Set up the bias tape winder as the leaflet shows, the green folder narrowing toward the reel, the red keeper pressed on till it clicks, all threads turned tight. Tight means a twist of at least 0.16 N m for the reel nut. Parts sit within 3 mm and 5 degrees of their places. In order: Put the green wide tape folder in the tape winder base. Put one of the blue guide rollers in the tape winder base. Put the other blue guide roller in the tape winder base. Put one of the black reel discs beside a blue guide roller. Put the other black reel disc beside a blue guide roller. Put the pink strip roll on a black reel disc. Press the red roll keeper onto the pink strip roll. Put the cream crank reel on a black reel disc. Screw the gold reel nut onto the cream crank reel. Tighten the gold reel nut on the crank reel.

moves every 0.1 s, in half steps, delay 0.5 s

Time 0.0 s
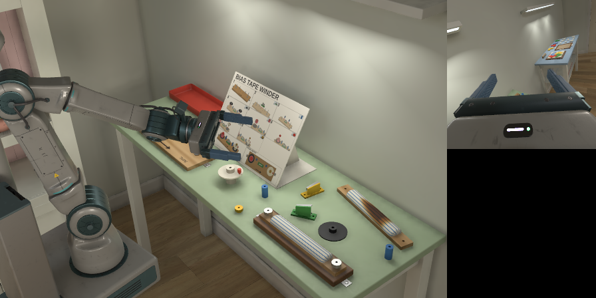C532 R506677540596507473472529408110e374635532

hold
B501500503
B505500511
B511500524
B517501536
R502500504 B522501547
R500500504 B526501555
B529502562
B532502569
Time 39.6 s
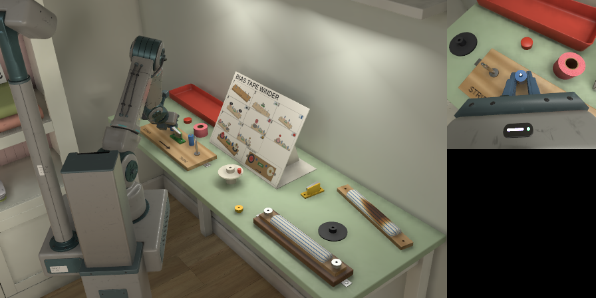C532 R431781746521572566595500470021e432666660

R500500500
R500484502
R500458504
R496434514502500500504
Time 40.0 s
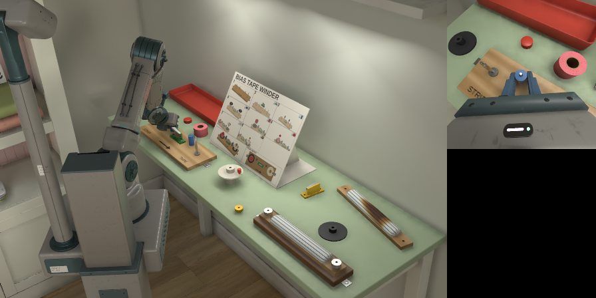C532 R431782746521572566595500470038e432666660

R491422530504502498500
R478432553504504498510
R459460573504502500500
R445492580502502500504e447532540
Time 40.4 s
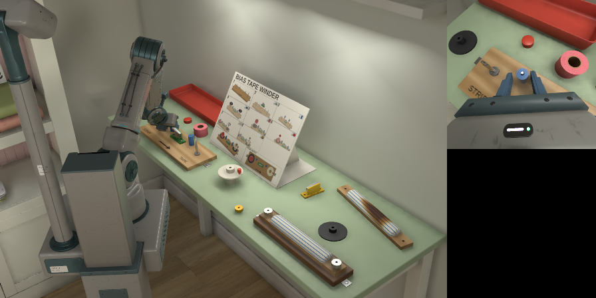C532 R431780746521572566595500470038e430663658

R441516578e452546548
R435526574
R430530570500498500500
R430532566498498500500
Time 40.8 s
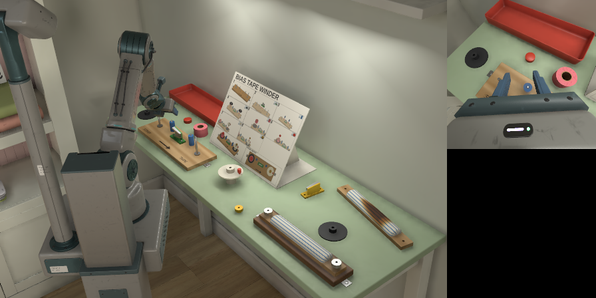C532 R427765754522570567595500469048e419659657

R430534566498498500500
R436532560498498500500
R450526548498498502500
R467514531
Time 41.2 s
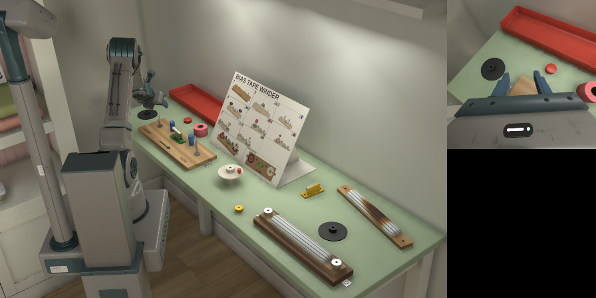C532 R414769771523570567595500468052e409670668

R484506515
hold
hold
hold
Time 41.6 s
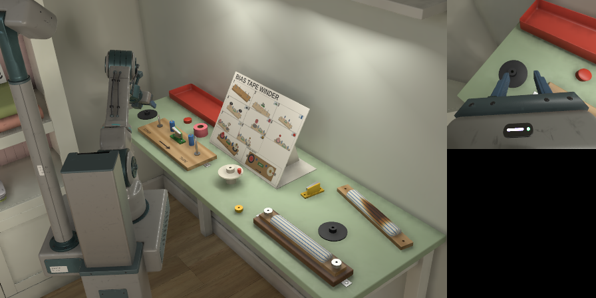C532 R399776785522572566595499469052e405685676

hold
R506516514
R513532526500500498492
R511544524
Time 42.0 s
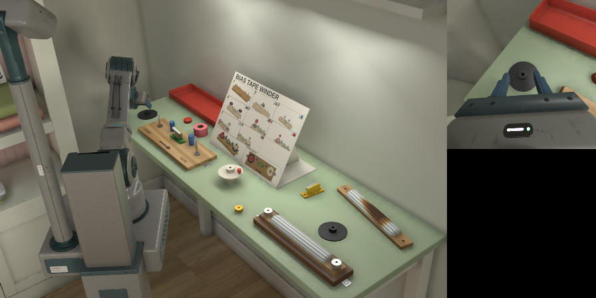C532 R396777788521572566595500470052e405687678

R502542512500498500492
R500528502
hold
R500502500
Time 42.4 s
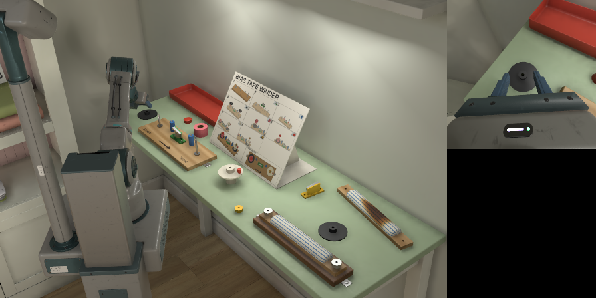C532 R397779790521572566595500470052e405691679

hold
R500500500500500500477
hold
hold
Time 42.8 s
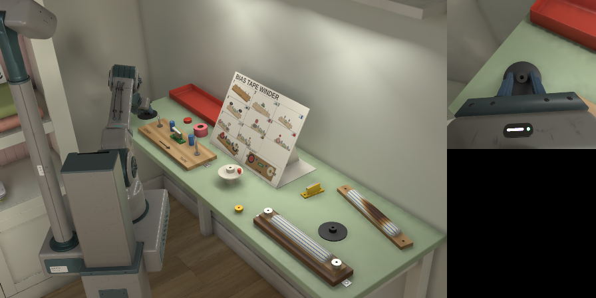C532 R398787792521572566596500471035e405696681

hold
hold
hold
R500470496500502500500
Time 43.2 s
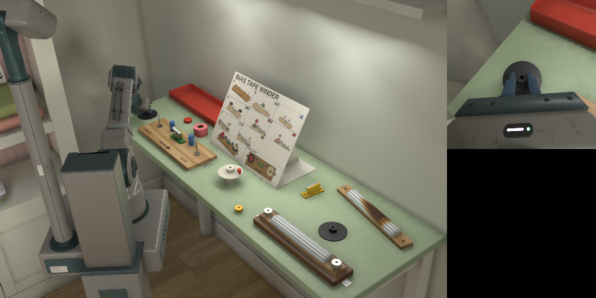C532 R398787792521572566596500471022e405697681

R502438486500504500500
R505418462500510500500e507426470
R506420438500518500500
R507430418500524500500
R507444406500526500500
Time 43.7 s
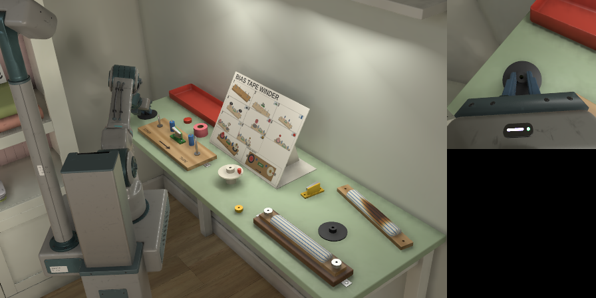C532 R398785792521572566595500470022e405695681

R509460414498524500500
R508474432498520500500
R505490462498514500500
R502498486
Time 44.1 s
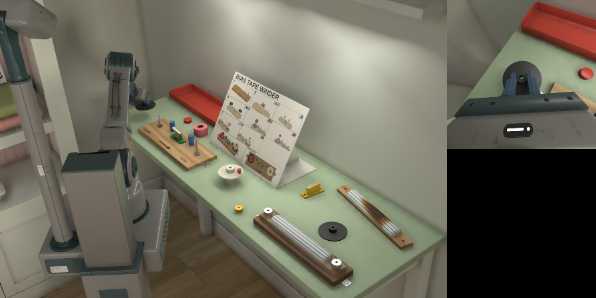C532 R399768780528572564591500459022e404677672

hold
hold
hold
R516502489
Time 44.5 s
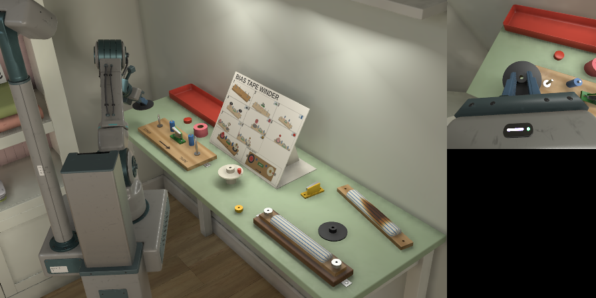C532 R401762765537572559585500447022e401666664

R535504479
R547502474
R547502474
R545504472
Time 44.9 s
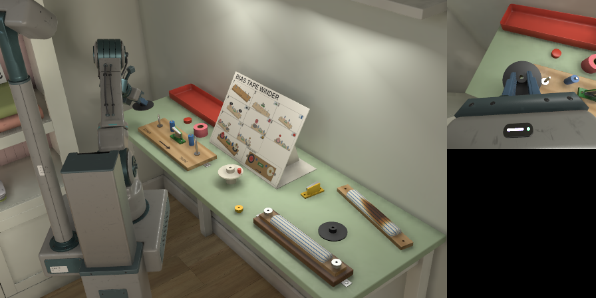C532 R401762765537572558584500446022e401666664

R543506474
R533514481
R522524489
R510524496
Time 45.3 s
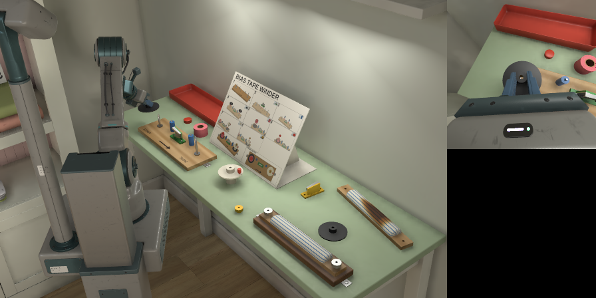C532 R409763760537572558584500446022e403662661

R502516498502500500500e504506508
R500512498
R500514500
R500522500
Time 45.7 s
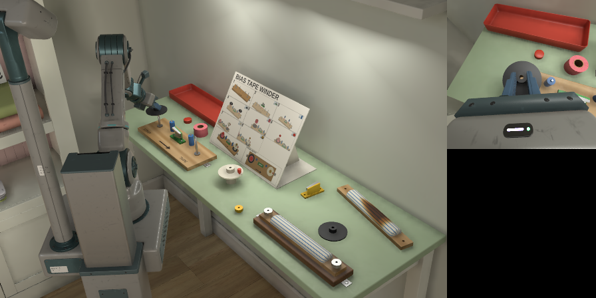C532 R417766756537572558584500446022e405661660

R500530500
R500536500
R500540498
R500538498
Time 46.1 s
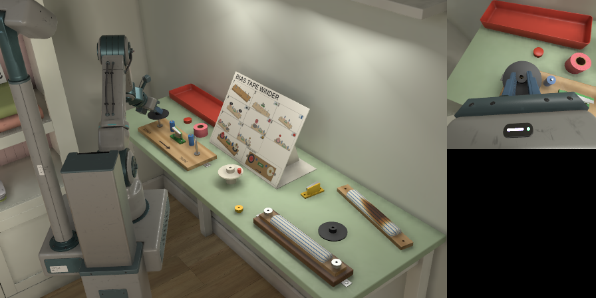C532 R417769756537572559584500446022e405663662

R500532498
R500522498
R500510498
hold
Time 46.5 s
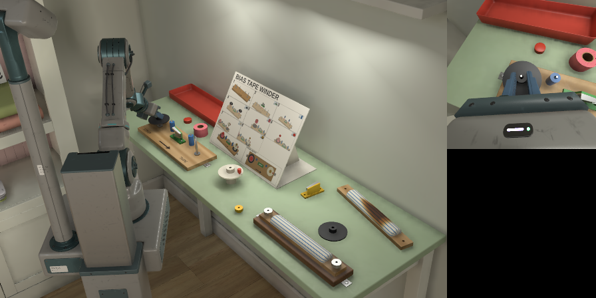C532 R417777756537572559584500446022e405667665

hold
R500502498498500500518
hold
R500500500500500500500
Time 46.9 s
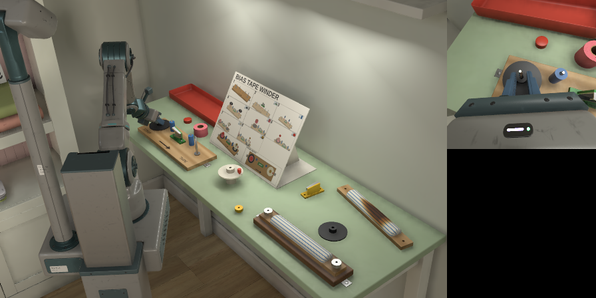C532 R417781756537572559584500446022e404670668

hold
R500484498
R500454496
R499428482500504500504
R501416458500512500500
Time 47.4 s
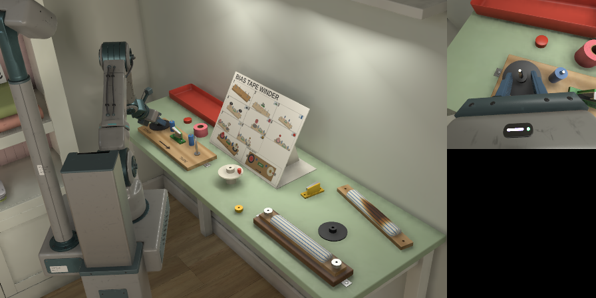C532 R417782756537572559584500446040e404670668

R510422434500520502508
R525440413498524502500
R541458405498528502503
R553474402498530500500
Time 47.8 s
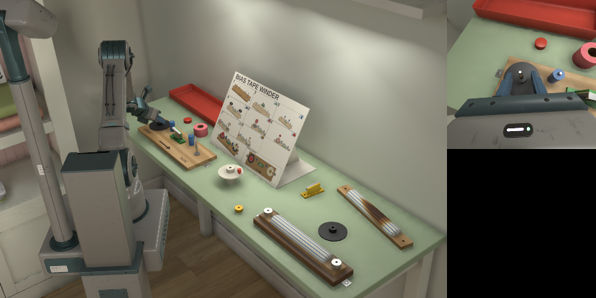C532 R417775755537572559584500446040e404664663

R559484402496532500500
R567490404496532502500
R571496405498532502500
R575500409498530502500
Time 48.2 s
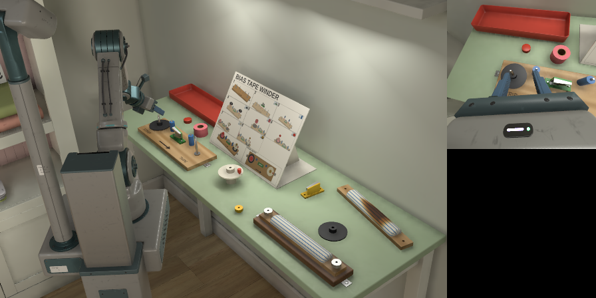C532 R420760740545572552576501434052e404651649

R577502413498530502500
R579504413498530502500
R579506415498528502500
R579508417500528502500
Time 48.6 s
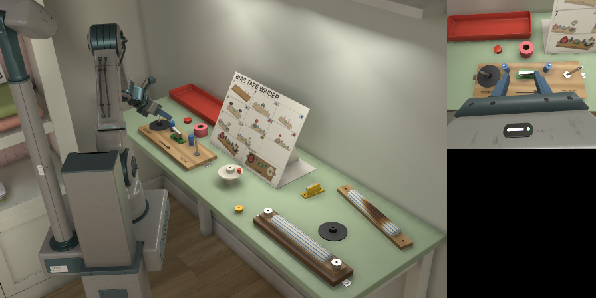C532 R433757719555574540559500419052e407644639

R579510419500528500500
R581508419498528500500
R581508419498526502500
R581510421500526502500
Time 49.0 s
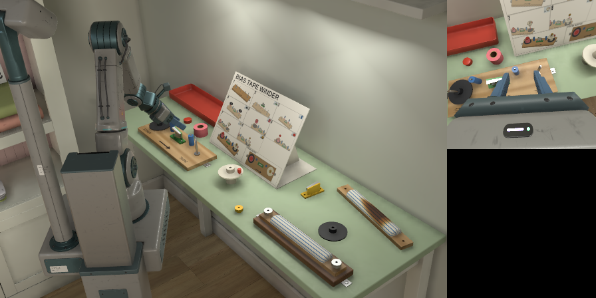C532 R450757700561575527540500408052e411641633

R581512423500526502500
R581512425498526502500
R581512423498526500500
R581512423500526500500e540508501
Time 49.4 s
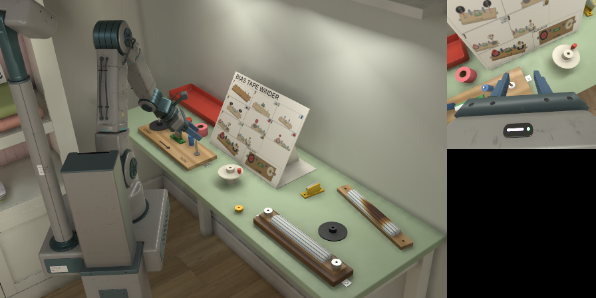C532 R467759682564576513520500402052e415640629

R581512423500526502500
R583512425500526502500
R583512425500526500500
R579514425500526500500
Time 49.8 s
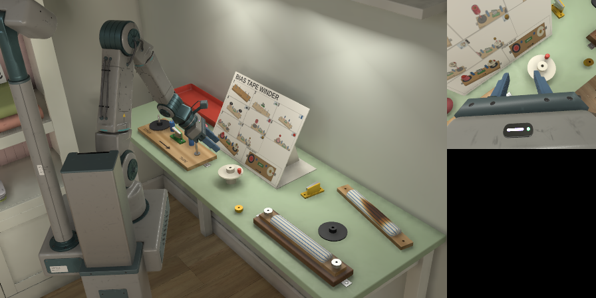C532 R485762665564577500501500400052e422641629

R579514425500526500500
R581514425500526502500
R579514425500526502500
R579514425500524500500
